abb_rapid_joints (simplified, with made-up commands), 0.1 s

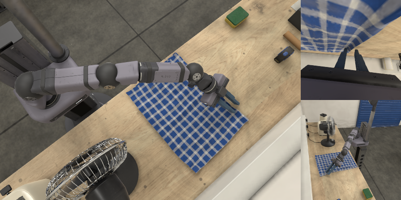R joints -55 75 27 -40 37 61, 598 589 25, 72 36 -60, -36 93 12, 28. Torso joints 755. Camera 536 183 926, -20 16 -97, 63 78 0
MoveAbsJ [-55.2,74.7,26.5,-40.2,36.5,61.4], v10, fine, tool0;
g_MoveTo 28.3;
Set_torso [754.6];

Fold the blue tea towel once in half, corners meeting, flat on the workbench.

MoveAbsJ [-56.3,74.5,26.9,-38.7,34.8,53.3], v150, fine, tool0;
